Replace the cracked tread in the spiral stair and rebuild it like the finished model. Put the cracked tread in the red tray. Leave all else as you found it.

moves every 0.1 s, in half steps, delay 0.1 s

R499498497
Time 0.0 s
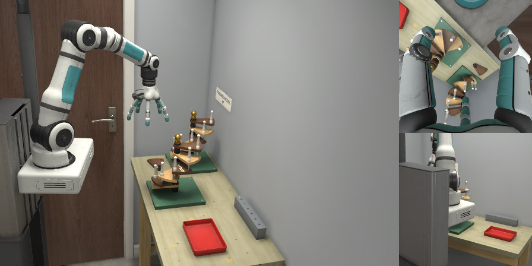C522 R453660682500600500492500600158t500410647i585472647m553573647r447573647l415472647e400561603

B501504500
B502515500
B505529500
B507542500
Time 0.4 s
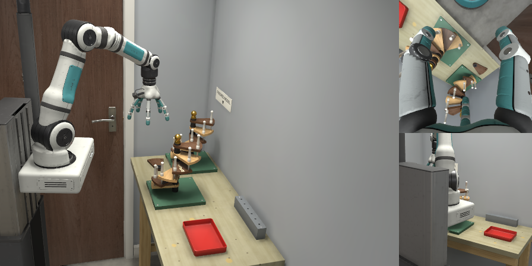C522 R453660687500600500492500600158t500410647i585472647m553573647r447573647l415472647e400561609

B508550500
B509553500
B508550500
B507542499
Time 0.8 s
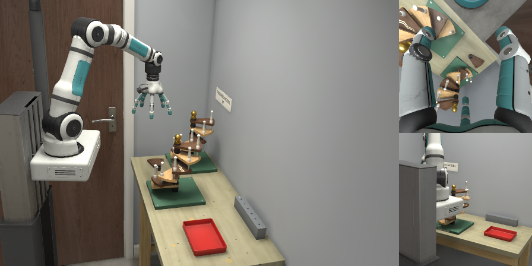C522 R455661711500600499492501600158t500410647i585472647m553573647r447573647l415472647e402561631

B505531499
B503517500
hold
hold
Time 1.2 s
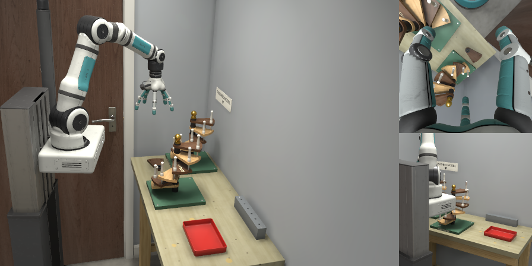C522 R456661719500600499492501600158t500410647i585472647m553573647r447573647l415472647e403561639

hold
hold
hold
hold
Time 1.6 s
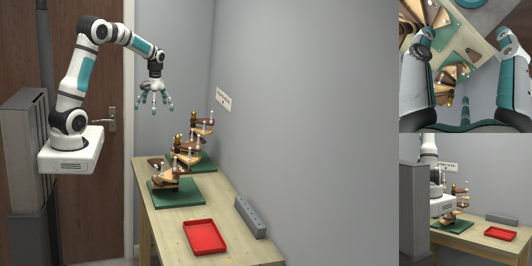C522 R456661719500600499492501600158t500410647i585472647m553573647r447573647l415472647e403561639

hold
hold
R507500483500530500500t500502500i498501500m499499500r501499500l502501500
R518502473500562500500t500505500i495502500m497496500r503496500l505502500
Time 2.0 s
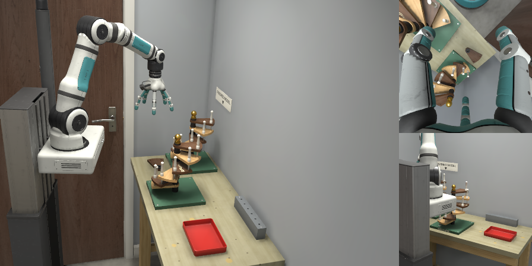C522 R457661717500600499500501600158t500411647i585472647m553572647r447572647l415472647e403561639

R523504466500580500500t500508500i492502500m495493500r505493500l508502500
R524504464500584500500t500510500i491503500m494492500r506492500l509503500
R524504464500584500500t500509500i491503500m494492500r506492500l509503500
R524504464500584500500t500507500i491503500m494492500r506492500l509503500
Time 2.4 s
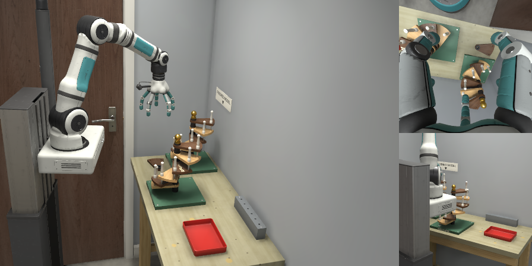C522 R462662711499600500557501582139t500422647i574476647m545563647r454563647l426476647e404560636

R522504464500584500500t500506500i490503500m494492500r506492500l510503500
R522504464500584500500t500506500i490503500m494491500r506491500l510503500
R524504464501584498500t500506500i490503500m494491500r506491500l510503500
R525504463501584498500t500507500i490503500m494491500r506491500l510504500
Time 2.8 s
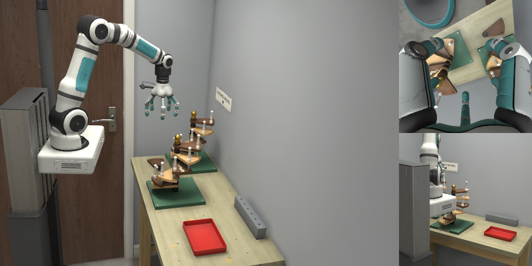C522 R467663703500600500595500532117t500430647i562480647m538552647r462552647l438480647e405560634

R525504463500584500500t500508500i490504500m493491500r507491500l510504500
R524504464500584500500t500508500i489504500m493491500r507491500l511504500
R523504466500584500500t500508500i489504500m493491500r507491500l511503500
R524504464500584500500t500508500i489503500m493491500r507491500l511503500
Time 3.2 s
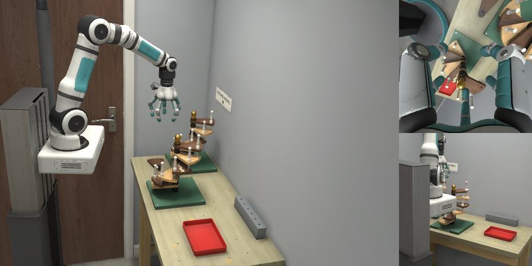C522 R473664696500600500596500470092t500440647i549484647m530542647r470542647l451484647e406559632

R522504464500584500500t500509500i489503500m493491500r507491500l511503500
R522504464500584500500t500509500i489504500m493490500r507490500l511504500
R522504464500584500500t500510500i489504500m493490500r507490500l511504500
R524504464500584500500t500511500i489504500m493490500r507490500l511504500
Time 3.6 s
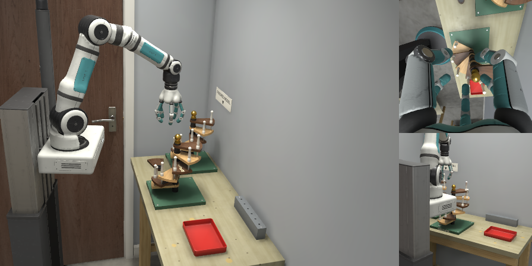C522 R478666689500600501560501420066t500452647i536488647m522530647r478530647l464488647e407559630

R524504464498584499500t500511499i494502499m497495499r504495499l506502499
R524504464498584499500t500511499i494502499m497496499r503496499l506502499
R524502464500584500500t500511500
R522504464500584500500t500503499i494502498m496495498r504495498l506502498
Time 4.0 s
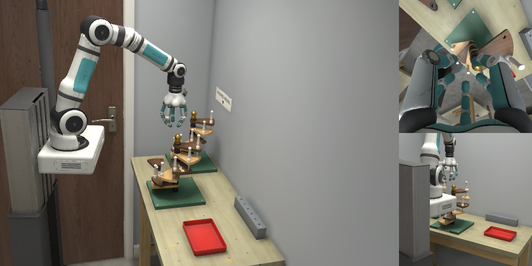C522 R485667681500600500494500400045t500468647i528491646m517524646r483524646l472491646e409560629

R520508469500584500500t500513494i479507490m487482490r513482490l521507490
R515514474501584498500t500502501i501500501m500500501r499500501l499500501
R510520482501578498500t500502500i499500500m499499500r501499500l501500500
R503522488500568500500t500510496i490503494m494491494r506491494l510503494
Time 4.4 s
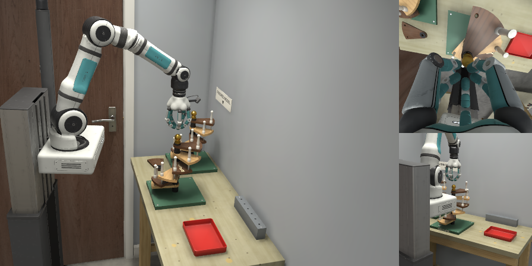C522 R488670677500600501444501417032t500472646i521493644m513518644r487518644l479493644e411560628

R501516494500542500500t500499501i506498502m504506502r496506502l494498502
R499504497500516500500
R497498497
hold
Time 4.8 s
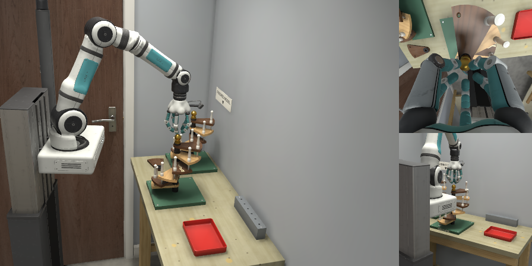C522 R488672676500600501429500430039t500472646i525492646m516522646r484522646l475492646e412561628

R497500497
R498512499
R498528499
R498536499
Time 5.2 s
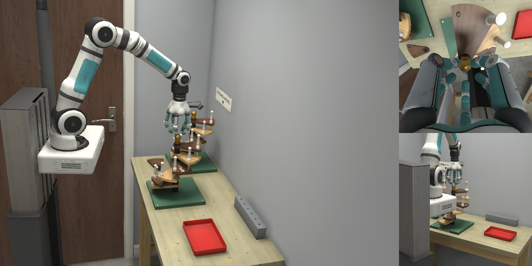C522 R488676676500600501429500429042t500471647i527491646m517523646r483523646l473491646e413561629

R499538497
R497536497
R497530497
R497516497
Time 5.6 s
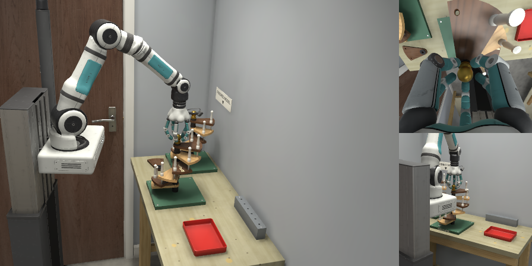C522 R488684676500600500429500429042t500471647i527491646m517523646r483523646l473491646e417563631

hold
hold
Rt500502500i499500500m500499500r500499500l501500500
R498498499t500505500i496501500m498496500r502497500l504501500
Rt500505500
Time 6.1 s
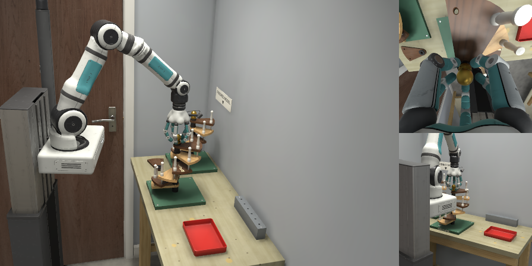C522 R488684676500600501429500429041t500472647i527491646m517523646r483523646l473491646e417563631

Rt500505500i496501500m497497500r503497500l504501500
Rt500505500i496501500m497497500r503497500l504501500
Rt500505500i496501500m497497500r503496500l504501500
Rt500505500i496501500m498496500r502496500l504502500
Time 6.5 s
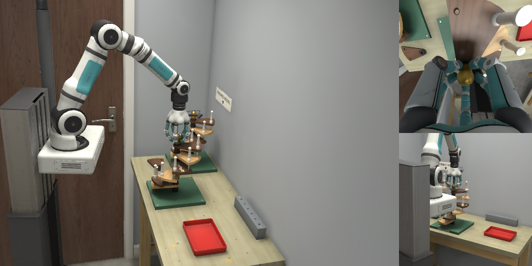C522 R488684676500600501429500429029t500479647i522493646m513519646r486519646l478493646e417563631

Rt500505500i496502500m498496500r502496500l504502500
Rt500500499i496502500m497496500r503496500l504502500
Rt500499499i495502500m497496500r503496500l505501500
Ri500499500m499500500r503496500l505501500
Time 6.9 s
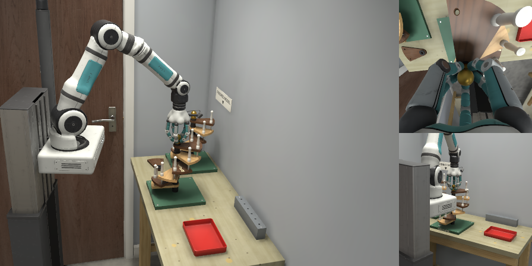C522 R488684676500600501429500429021t500481647i518494647m511515647r489515647l482495647e417563631

Rt500507497i492503495m495493495r505494495l508502495
Rt500519490i476508484m486481485r514481485l523508484
Rt500527483i465512472m479472473r520473473l533512472
Rt500521487i471510479m483477480r517478480l527509479
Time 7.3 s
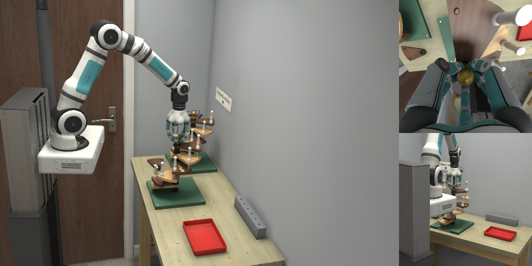C522 R488684676500600500429500429016t500484646i516495645m509513646r490512645l485496646e417563632

Ri472509480m484477480l527508480
hold
R497496497500500500500t500523485i469510476m482474476r519475477l531509476
Rt500525483i466511472m480471472r521473473l534510472
R497496497500492500500t500528480i463512468m478469468r522471469l536511468
R497496497500456500500
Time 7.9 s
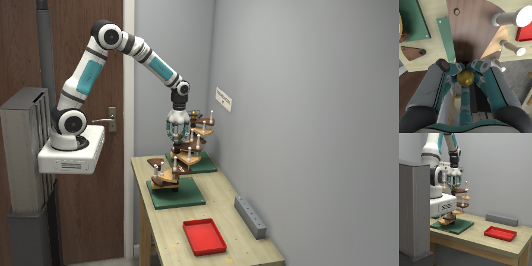C522 R488684676500600500431500428016t500484646i516495645m509513645r490512645l485495646e417563632

R497496497500418500500
R497496497500398500500m479469468r523471468
R497496497500394500500
R497496497500394500500
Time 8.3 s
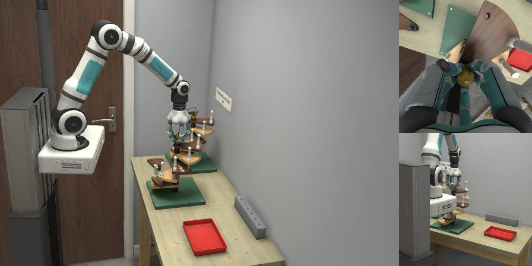C522 R488684676500600500491500400016t500484645i516495645m509513645r490512645l485495645e417563632

R497496497500394500500
R497496497500392500500
R497496497500392500500
R497496497500394500500
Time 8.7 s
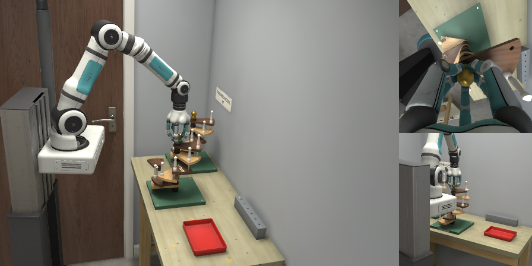C522 R488684676500600500563500423016t500484645i516496645m509513645r490512645l485495645e417563632

R497496497500394500500
R497496497500392500500
R497496497500392500500i463510468m480468468r524471468l536511467
R497496497500394500500
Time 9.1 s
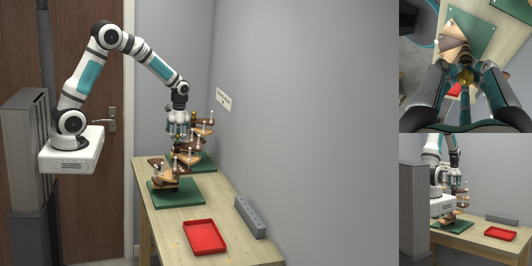C522 R488684676500600500599500490016t500484645i516496645m509513645r490512645l485496645e417563632

R497496497500394500500
R497496497500392500500
R497496497500392500500
R497496497500394500500
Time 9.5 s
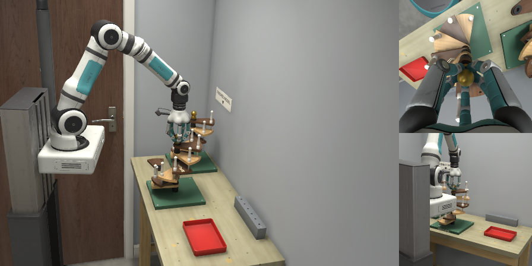C522 R488684676500600500578500563016t500484645i516495645m509513645r490512645l485496645e417563632

R497496497500394500500
R495496496500394500500
R495496496498392499500
R495496496498392499500
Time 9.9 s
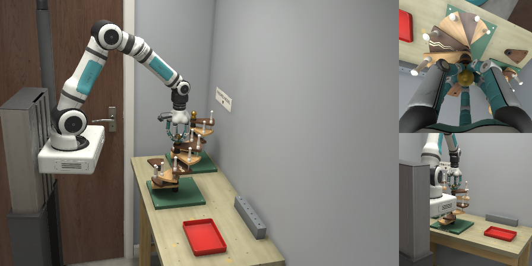C522 R488684676500600500512500599016t500484645i516495645m509513645r490512645l485496645e417563632

R495496496500394500500
R495496496500394500500
R495496496500392500500
R497496497500392500500
